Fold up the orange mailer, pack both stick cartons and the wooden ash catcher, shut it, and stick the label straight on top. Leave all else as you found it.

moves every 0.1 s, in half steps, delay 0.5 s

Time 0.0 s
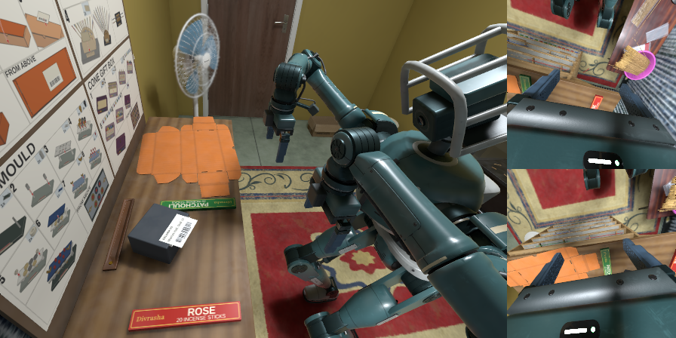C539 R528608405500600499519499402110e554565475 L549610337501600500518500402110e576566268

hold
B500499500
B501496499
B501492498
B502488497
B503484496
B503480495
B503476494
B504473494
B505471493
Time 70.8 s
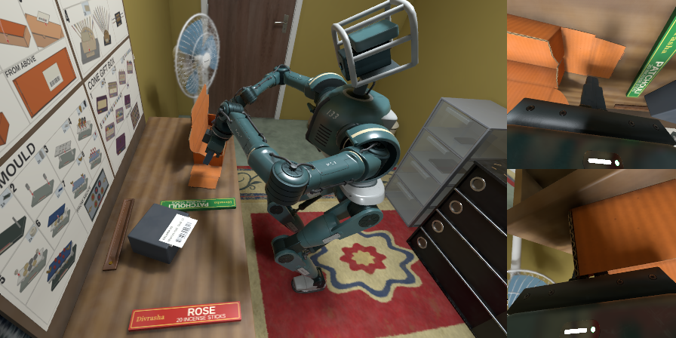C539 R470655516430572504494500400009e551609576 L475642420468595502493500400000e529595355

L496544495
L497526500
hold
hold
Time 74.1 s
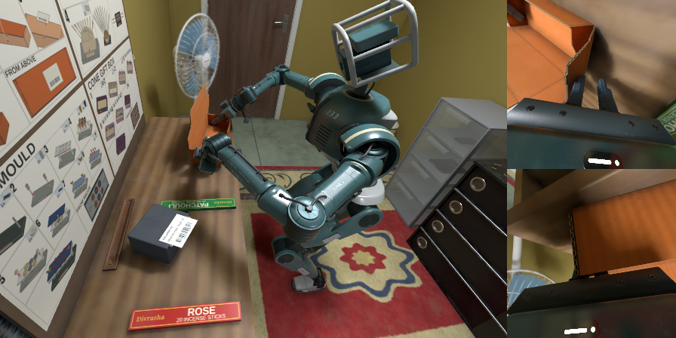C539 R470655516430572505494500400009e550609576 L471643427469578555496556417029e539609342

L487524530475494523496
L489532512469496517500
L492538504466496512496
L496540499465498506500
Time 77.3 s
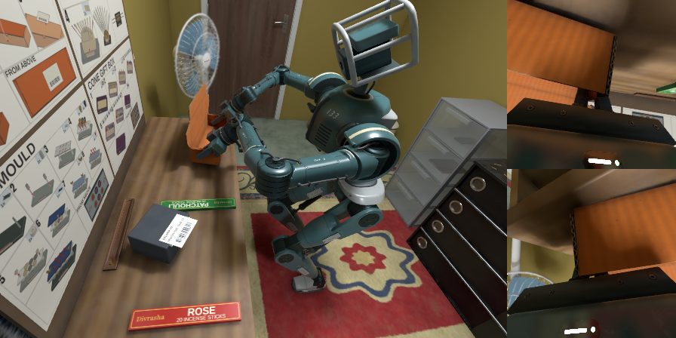C539 R470655515430572503493498400009e550609576 L466649441431572504495500400011e523601367

R503520500 L498500493
R500518477504496498500 L501500468500496500500
R496516449502494497500 L506500442500494500500
R493514434502492497500 L507500428502492501500e526498442
R492512431502492497500 L509502426502492501500e532494444
R494510432502492497500e452504458 L510500427500492500500
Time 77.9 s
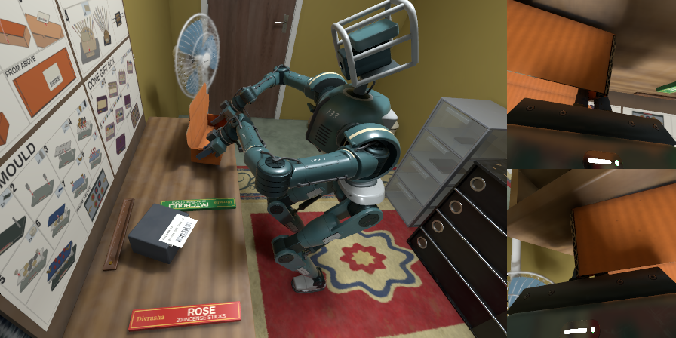C539 R470655515430572503494498400009e550609576 L466648441431572503495499400010e523601367

R494508432502492497500 L510500427500492500500
R491506433501490498500 L510500427500492500500
R492506438501492498507 L509504432502494501506
R496508462 L506512456
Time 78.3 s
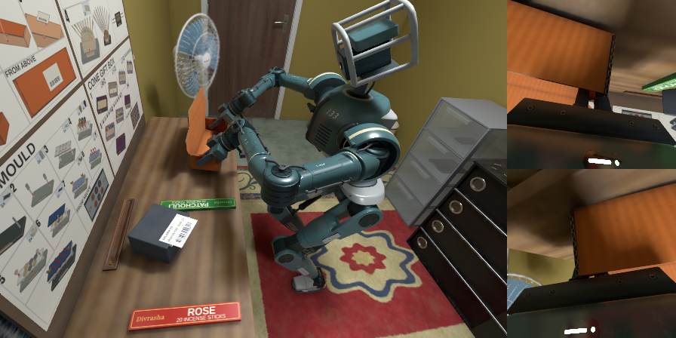C539 R468655504430572501498499400009e544611571 L467649429430572501498499400010e527601359

R498512489504496498500 L502522484500498500500
R500516503 L501530498
R500520503 L498534499
R502524504 L498536499
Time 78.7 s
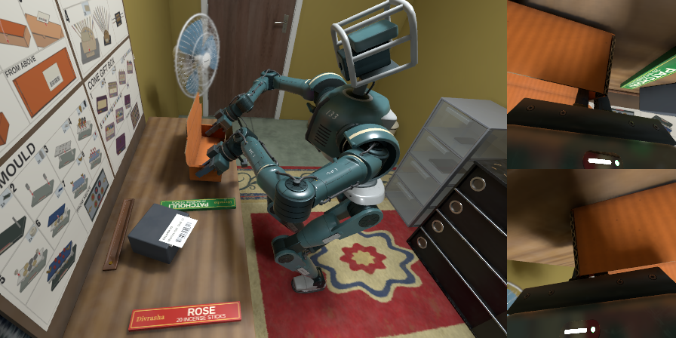C539 R466655489430572497503498400009e534612562 L469649415431572497503499400010e534600348

R502528504 L500542500
L500540500e496510505
R501528506498500499517 L498532499501500496517
hold
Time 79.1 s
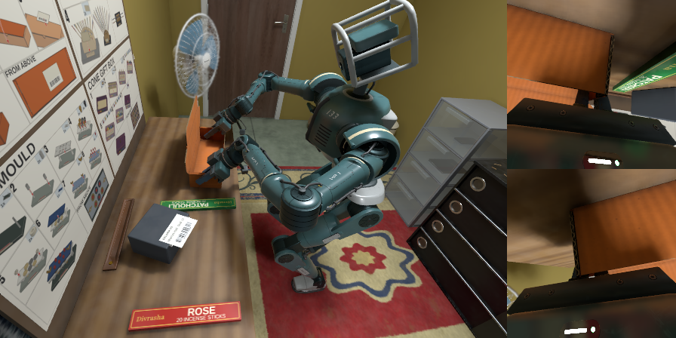C539 R466655485431572497505500400009e531613558 L470652411430571497504500400010e537603344

hold
hold
R501522506503498500500 L496520499498500503500
R500512510513500503500 L496510495488500503500
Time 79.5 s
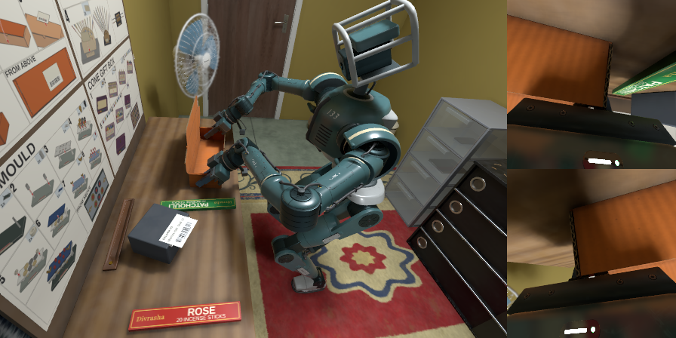C539 R466655485430572497505500400010e531613558 L470655411430572497504500400010e537604344

R499500514522500504500 L496498492478500503500
R499498512518500503500 L496496495482500504500
R498502506 L497500498492500504500
R499516502e500498500 L500516500
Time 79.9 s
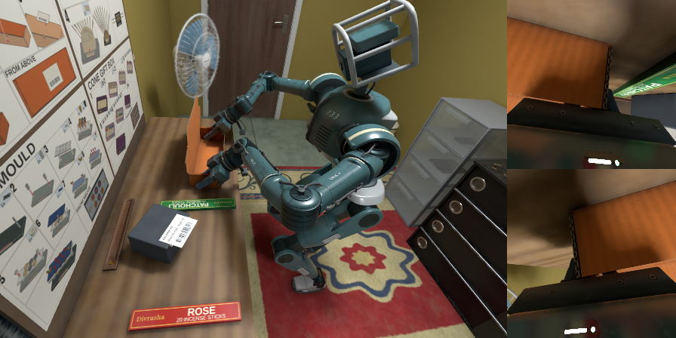C539 R466656485432573496505499400027e531614558 L470655411432573497504500400027e537603344

R499528502 L499528502
R500528503 L499530502
R500528503 L500528500
hold
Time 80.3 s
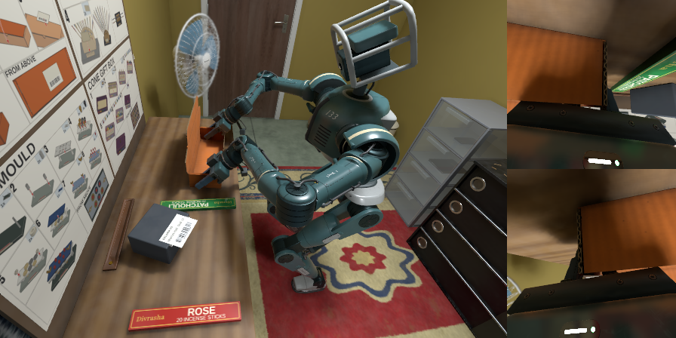C539 R466655487431573504505510401027e529612556 L470655410431572489504490401027e535602347

R500520503 L500520500497500500500
R510490500496500492500 L510490503506500492500
R524454498489500479497 L522454507513500483497
R534416498488502473500e503478510 L533414510515498477500e511448488
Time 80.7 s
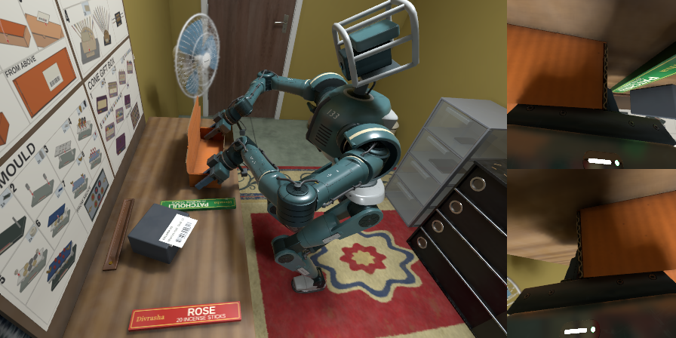C539 R466656487431572503505509401027e529612556 L470655410431572490505491401027e535603347

R543406503493498467500e499448504 L542406507514498465512
R531434516505476471500e508444516 L530436490509496462500
R517458531513454480500 L515468471506494462522
R511476538518442483500 L503486462505492461500
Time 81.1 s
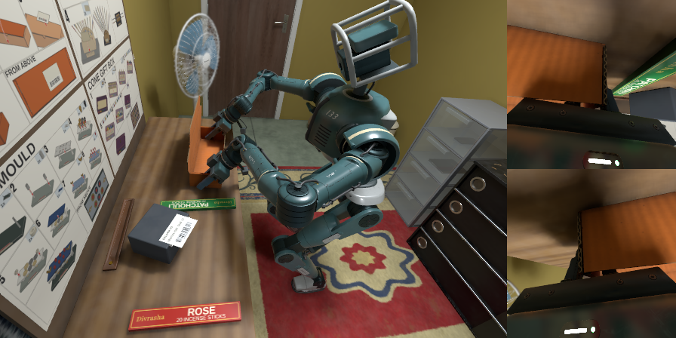C539 R467654487436577502505507400026e529611556 L471654410436576492504493400026e535602346

R508476539518440486500 L502486461506492462516
R507478538518440486500 L503492462506492462500
R508478539518440486500 L502494461503492462513
R508476539518440486500 L502504461504492465500
